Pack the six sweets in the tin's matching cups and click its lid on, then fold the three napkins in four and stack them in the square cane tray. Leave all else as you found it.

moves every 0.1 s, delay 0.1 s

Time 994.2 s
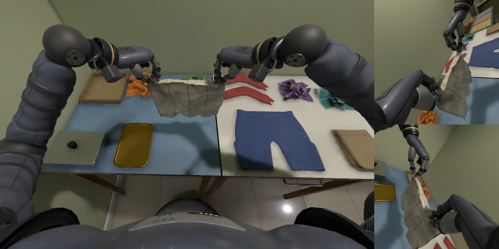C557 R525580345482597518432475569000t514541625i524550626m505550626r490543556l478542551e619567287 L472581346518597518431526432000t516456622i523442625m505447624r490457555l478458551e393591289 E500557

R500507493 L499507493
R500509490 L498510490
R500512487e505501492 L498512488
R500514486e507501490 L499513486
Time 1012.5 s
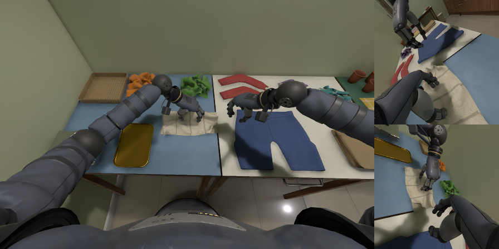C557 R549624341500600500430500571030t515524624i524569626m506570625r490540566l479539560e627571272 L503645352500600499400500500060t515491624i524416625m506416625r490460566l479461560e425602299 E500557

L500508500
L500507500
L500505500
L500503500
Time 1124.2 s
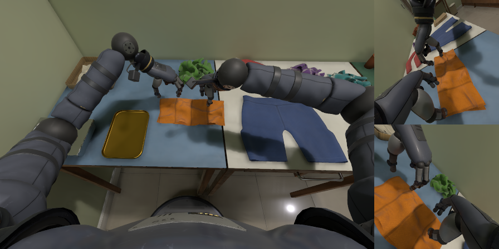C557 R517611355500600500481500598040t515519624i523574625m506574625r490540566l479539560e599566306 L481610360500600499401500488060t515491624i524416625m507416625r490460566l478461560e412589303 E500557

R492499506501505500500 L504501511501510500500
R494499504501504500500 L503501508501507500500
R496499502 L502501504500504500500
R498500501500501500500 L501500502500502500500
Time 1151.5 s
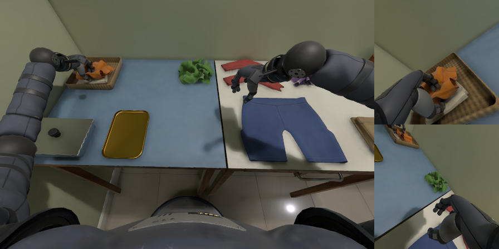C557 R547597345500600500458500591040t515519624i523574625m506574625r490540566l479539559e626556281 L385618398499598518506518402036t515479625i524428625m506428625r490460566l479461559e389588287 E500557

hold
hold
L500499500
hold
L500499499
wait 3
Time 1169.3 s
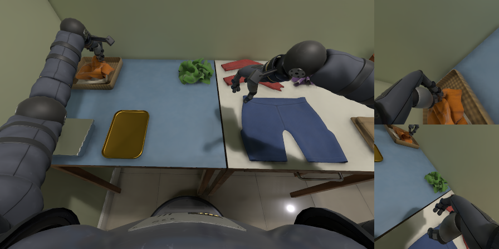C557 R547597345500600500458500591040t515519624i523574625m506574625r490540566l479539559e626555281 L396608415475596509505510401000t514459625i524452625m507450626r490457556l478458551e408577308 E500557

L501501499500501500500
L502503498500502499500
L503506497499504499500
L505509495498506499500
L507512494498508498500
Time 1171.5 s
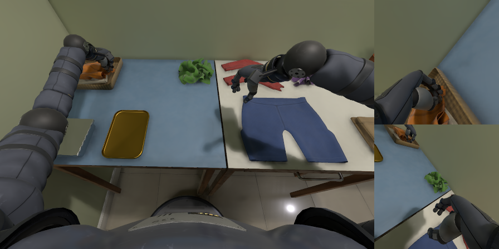C557 R547597345500600500459500591040t515519624i523574625m506574625r490540566l479539559e626555281 L402621412482598510483507402011t515466625i524441626m507439626r490459562l479461556e407582305 E500557

L500500502t500505500i499495500l500500502
L500500501m500499500r500500502
Li500500499l500500502
hold
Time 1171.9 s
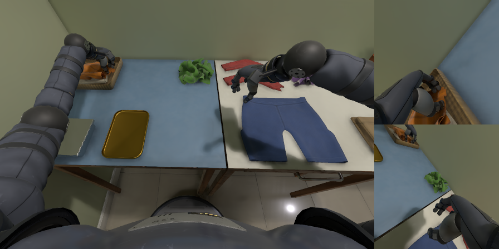C557 R547597345500600500458500591040t515519624i523574625m506574625r490540566l479539559e626555281 L402620412482598510482507402026t515474625i523433625m507433625r490460566l478461558e408582305 E500557

L500500500
Lm500501500l501500501
hold
L500501500
L500502500
L500505500
L500506500
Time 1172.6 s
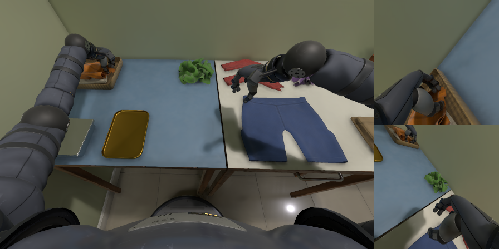C557 R547597345500600500458500591040t515519624i523574625m506574625r490540566l479539559e626555281 L402621413482598510482507402026t515474625i524433625m507433625r490460566l479461560e408582305 E500557

L500505500
L500504500
L499504500
L499504500
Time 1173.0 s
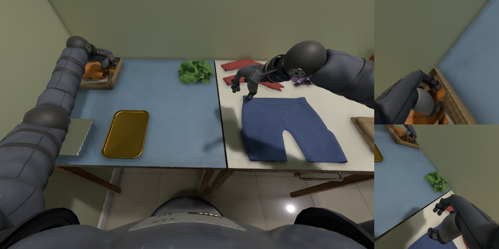C557 R547597346500600500458500591040t515519624i523574625m506574625r490540566l479539559e626556281 L402623413482598511482507402025t515474625i524433625m507433625r490460566l479461560e408582306 E500557

Lt500499499
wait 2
Lt501499500
Lt501498500m500501500
Lt501493499i500503500m500503499r500500498l500500498
Lt502486497i499506499m499507498r500500497
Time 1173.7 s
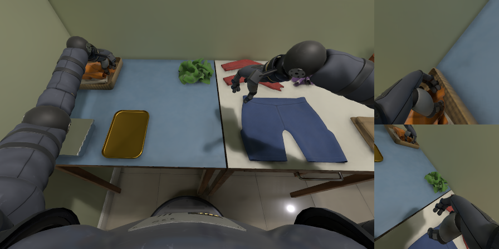C557 R547597346500600500458500591040t515519624i523574625m506574625r490540566l479539559e626556281 L402623413482598510483507402023t515472624i524434625m507434625r490460566l479461559e408582306 E500557

Lt503478493i499511497m499510496l500500497
Lt503479493i499511497m499510496r500500497
Lm500508497r500500497l501499498
Lt500494498m500504499l501499498
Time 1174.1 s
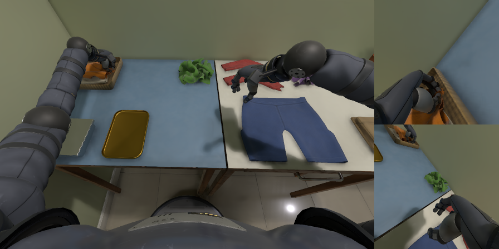C557 R547597345500600500459500591040t515519624i523574625m506574625r490540566l479539559e626555281 L402623413482598510483507402000t517456620i523441624m506443622r490460562l479460556e408582305 E500557

Lt501490497i499507498m500506499r500500497l501499498
Lt501489496i499508498m500507498l500500498
Lt501488495i499509497r500500497l500500498
L500502500i499510497m500508497l500500498
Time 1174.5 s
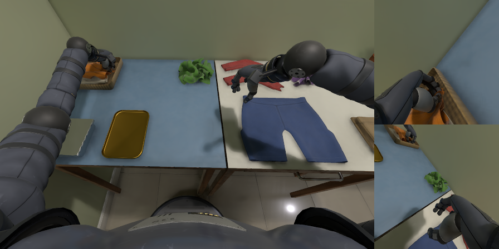C557 R547597345500600500458500591040t515519624i523574625m506574625r490540566l479539559e626555281 L402623413482598511483507402000t517455620i523441624m506444623r490460559l479460553e408582305 E500557

L500501500t500489495r500499498l500499498
L499499500t500490496m499507497
L499495500i498509497r499499499l500499499
L498490500t500490496m499506497r499499499l500499499
L497486500t499496499i499505499m500503499
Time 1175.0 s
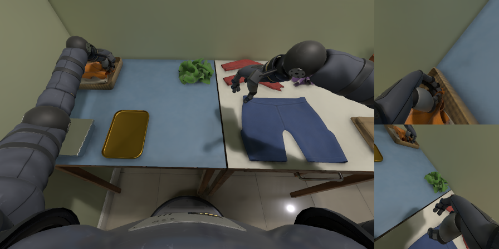C557 R547597345500600500458500591040t515519624i523574625m506574625r490540566l479539559e626555281 L402622413482598510482507402000t517456621i523442624m506445623r490459557l478459552e408582305 E500557

L497484501t499500501i500503499m500501500r500499499
L496484501500497500500r500499499
L494484501501494502500i500503499e495494500
L493485501502492503500e494495499
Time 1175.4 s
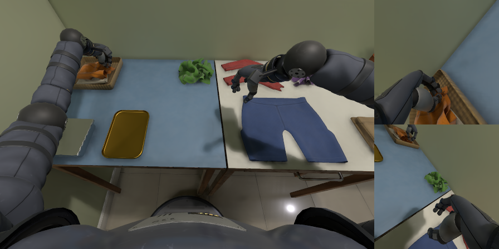C557 R547597345500600500459500591040t515519624i523574625m506574625r490540566l479539559e626555281 L400615413482598510486507401000t516458622i523444624m506445624r490458556l478458551e406579306 E500557

L493485501502492502500r500499500
L493486501502493502500m500502500
L495489501501495502500t500498499
L497493500500496501500
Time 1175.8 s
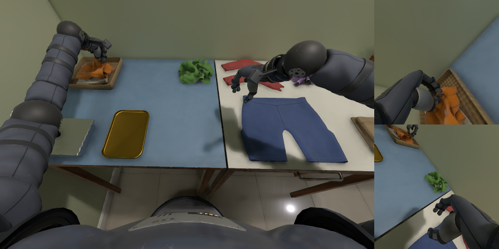C557 R547597345500600500458500591040t515519624i523574625m506574625r490540566l479539559e626555281 L397609413477597511496510401000t516458622i524444624m506446624r490457556l478458551e405577306 E500557

L498496500i499502500
L499498500501499500500
hold
L500500500t500497499
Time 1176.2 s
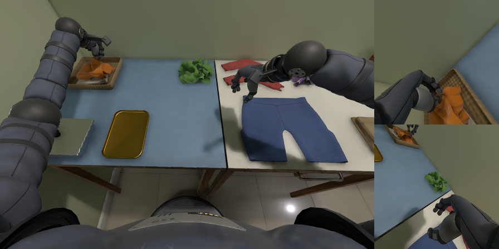C557 R547597345500600500458500591040t515519624i523574625m506574625r490540566l479539559e626555281 L396607413476597510500511401000t516458622i523444625m506446624r490457556l478458551e405577306 E500557

Li500502499
hold
L499498500
L498495499500501499500
L496489498501501498500
L495483497502502497500
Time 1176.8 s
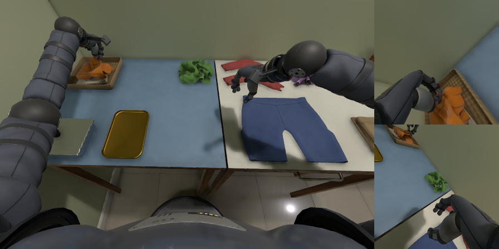C557 R547597345500600500458500591040t515519624i523574625m506574625r490540566l479539559e626555281 L395606413477597511499511401000t516458622i523445624m506446624r490457556l478458551e404576306 E500557

L493478497502502495500
L491475496502502495500
L491473496502503495500
L490473496502503494500
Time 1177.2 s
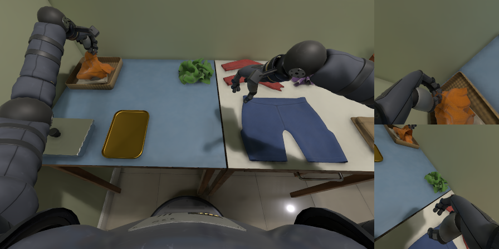C557 R547597345500600500458500591040t515519624i523574625m506574625r490540566l479539559e626555281 L393596412484598515496514401000t516458622i523445624m506446624r490457556l478458551e401573305 E500557

L491473495503503495500
L493473495504504495500
L494473494504504495500
L496473493504505496500
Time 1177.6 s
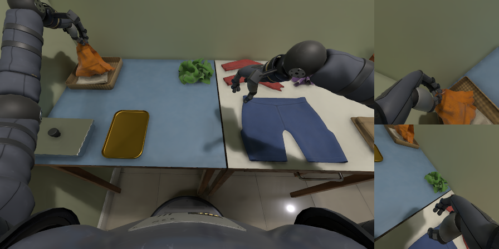C557 R547597345500600500458500591040t515519624i523574625m506574625r490540566l479539559e626555281 L389584410493598520492520402000t516458622i523445624m506446624r490457556l478458551e397570304 E500557

L496473493504505496500
L496473493504505496500
L497473493504505496500
L498474492504505496500
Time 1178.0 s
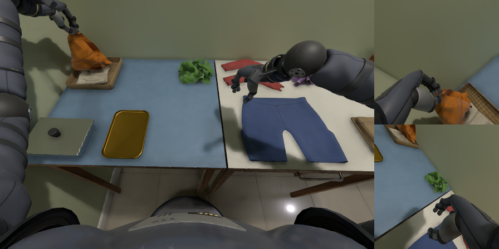C557 R547597345500600500458500591040t515519624i523574625m506574625r490540566l479539559e626555281 L388571407501596527486527405000t516458622i523445624m506446624r490457556l478458551e394567302 E500557

L500474491505506496500
L503474490504507498500
L506475489504507499500
L508476488504507498500
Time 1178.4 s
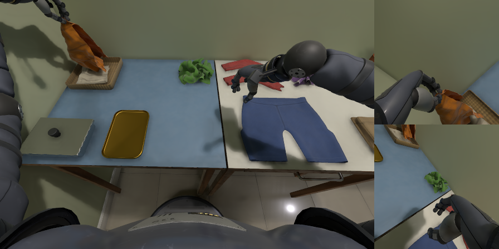C557 R547597345500600500458500591040t515519624i523574625m506574625r490540566l479539559e626555281 L389560404508594533478534408000t516458622i523445624m506446624r490457556l478458551e392565301 E500557

L508477487504507498500
L508477487504507499500
L507480489503507499500
L506483491502506499500
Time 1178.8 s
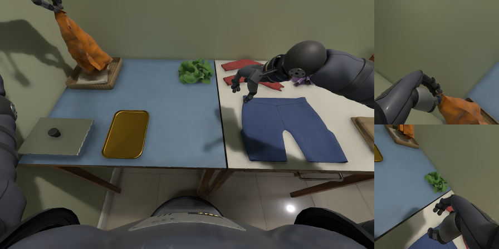C557 R547597345500600500458500591040t515519624i523574625m506574625r490540566l479539559e626555281 L393548398514592538468540414000t516458622i523445624m506446624r490457556l478458551e390564300 E500557

L504488494502503499500
L502493497501502500500
L501497498
hold
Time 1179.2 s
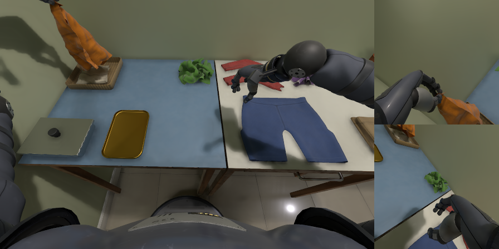C557 R547597345500600500458500591040t515519624i523574625m506574625r490540566l479539559e626555281 L394545396516591539465542416000t516458622i523445624m506446624r490457556l478458551e390562300 E500557

hold
hold
hold
hold
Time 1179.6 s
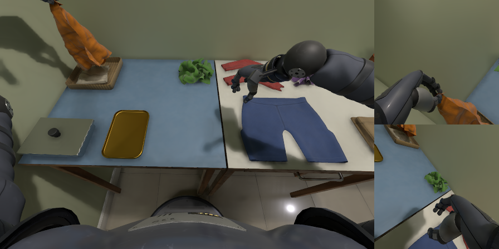C557 R547597345500600500458500591040t515519624i523574625m506574625r490540566l479539559e626555281 L394545396516591539465542416000t516458622i523445624m506446624r490457556l478458551e390562300 E500557

hold
hold
hold
hold
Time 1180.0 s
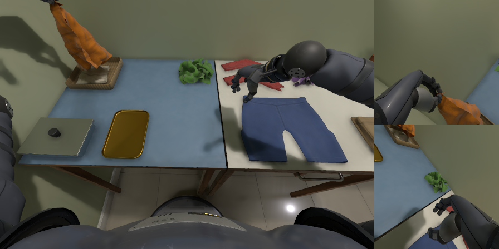C557 R547597345500600500458500591040t515519624i523574625m506574625r490540566l479539559e626555281 L394545396516591538465542416000t516458622i523445624m506446624r490457556l478458551e390562300 E500557

hold
hold
hold
hold
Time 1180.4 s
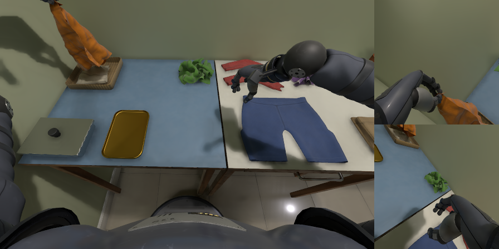C557 R547597345500600500458500591040t515519624i523574625m506574625r490540566l479539559e626555281 L394545396516591539465542416000t516458622i523445624m506446624r490457556l478458551e390562300 E500557

hold
hold
hold
hold
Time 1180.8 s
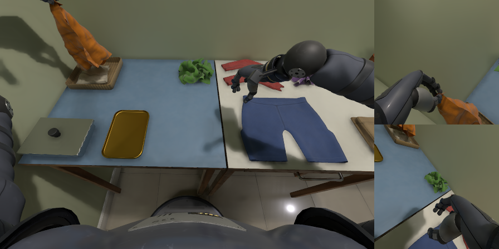C557 R547597345500600500459500591040t515519624i523574625m506574625r490540566l479539559e626555281 L394545396516591539465542416000t516458622i523445624m506446624r490457556l478458551e390562300 E500557

hold
hold
hold
hold
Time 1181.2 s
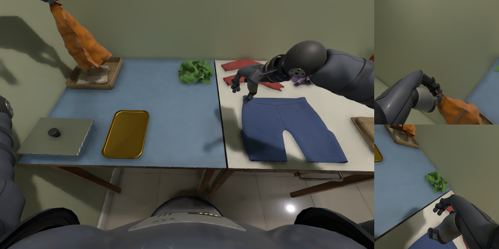C557 R547597345500600500459500591040t515519624i523574625m506574625r490540566l479539559e626555281 L394545396516591539465542416000t516458622i523445624m506446624r490457556l478458551e390562300 E500557

hold
hold
hold
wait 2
R501500499500499500500 L503499499500502500500
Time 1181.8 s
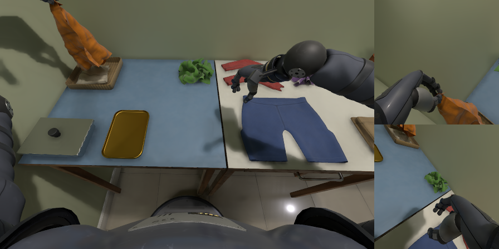C557 R547597345500600500458500591040t515519624i523574625m506574625r490540566l479539559e626555281 L394545396516591539465542416000t516458622i523445624m506446624r490457556l478458551e390562300 E500557

R502499499 L506499498500504500500
R504498498 L511499496499507501500
R506497498500499500500 L515498494498510502500
R508497497500498500500 L519497492498512502500
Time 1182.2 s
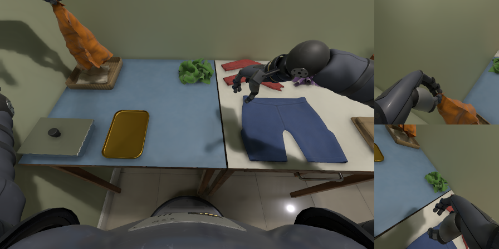C557 R549596345500600500457500590040t515519624i523574625m506574625r490540566l479539559e627555279 L399544394518592535456540419000t516458622i523445624m506446624r490457556l478458551e391561301 E500557

R509496497 L522497491497514502500
R509496496500498501500 L523498491497515503500
R509497496 L523497491497515503500
R509497496499498500500 L524498491497514502500
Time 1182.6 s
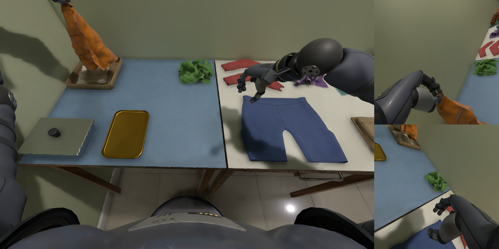C557 R552595343500600500455500589040t515519624i523574625m506574625r490540566l479539559e629554274 L409543390522594527438534430000t516458622i523445624m506446624r490457556l478458551e394558304 E500557

R508496497 L524498491497514502500
R509496497500498500500 L525499490496515503500
R509497496 L526499490497515503500
R509497496500498500500 L526499490497515503500
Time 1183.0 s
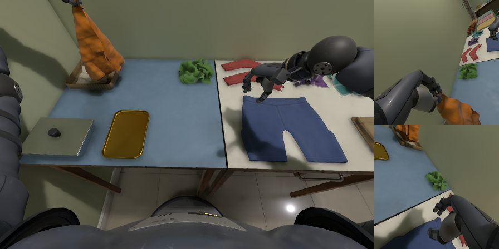C557 R556593342500600500452500588040t515519624i523574625m506574625r490540566l479539559e631553270 L420543385523596518422529444000t516458622i523445624m506446624r490457556l478458551e399555308 E500557

R509496496 L525500490497515503500
R508496497500498500500 L524501491498514503500
R508497496 L523502491499514504500
R509496496500499500500 L523502491499514505500e508494504
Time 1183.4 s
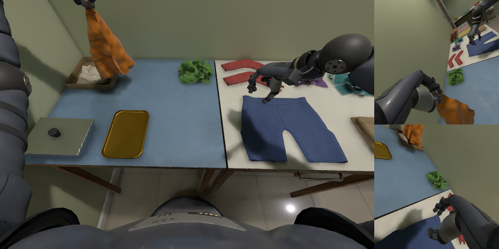C557 R560592340500600500450500587040t515519624i523574625m506574625r490540566l479539559e633552266 L431544381520597510410522462000t516458622i523445624m506446624r490457556l478458551e404553311 E500557

R509496496500498500500 L523503491499514505500e503491502
R509496496500498500500 L524504491499514505500e503492501
R509497497500498500500 L525504490500515505500e503491502
R508497497 L526505490499515504500e504492503
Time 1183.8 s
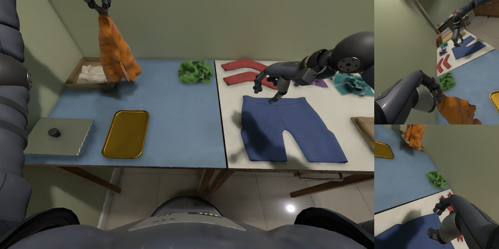C557 R564590338500600500447500585040t515519624i523574625m506574625r490540566l479539559e634551262 L442545376514599505402514483000t516458622i523445624m506446624r490457556l478458551e406549312 E500557

R508496496500498500500e500498496 L526504490499514504500t500496499m500502499e505490502
R509496496e503497491 L526505490499514505500t500497499m500501499e506488503
R509496497500498500500 L526504490499514505500e510490504
R509497496 L526504489499514504500e512493505
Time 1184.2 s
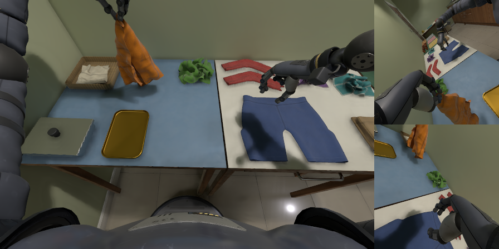C557 R568588337500600500445500583040t515519624i523574625m506574625r490540566l479539559e635550258 L453547372507600501400507505000t516458622i523445624m506446624r490457556l478458551e409544314 E500557

R509497496500499500500 L526505490500514504500e512492505
R507497497500498500500 L522504492500512504500e511491504
R505497498 L517502493499509503500e509493502
R503498498 L510502495499506502500e506494502
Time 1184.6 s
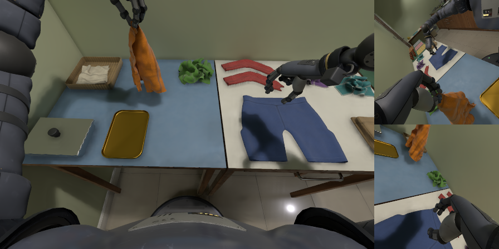C557 R571587336500600500443500582040t515519624i523574625m506574625r490540566l479539559e636549255 L463549368501600500403501523000t516458622i523445624m506446624r490457556l478458551e413541315 E500557

R502499499 L506501497500504501500
hold
hold
hold
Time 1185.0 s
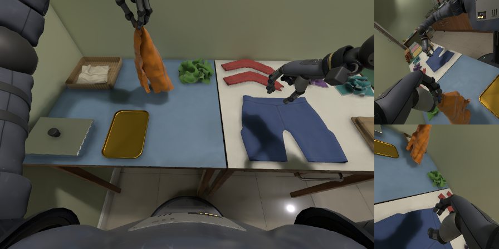C557 R572587335500600500443500582040t515519624i523574625m506574625r490540566l479539559e636549255 L464549367500600500404500527000t516458622i523445624m506446624r490457556l478458551e415540316 E500557

hold
hold
L500500500
hold
